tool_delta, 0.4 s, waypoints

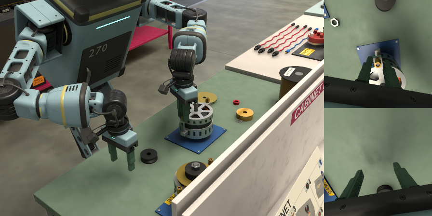R -159 721 889, 0 100 0, -77 0 64, 68. L 43 662 1052, -1 100 0, -44 0 90, 26. Base. Camera 784, -2 51 86, 100 5 0

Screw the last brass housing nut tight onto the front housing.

R500500500 L500500500500500500474 B500500500
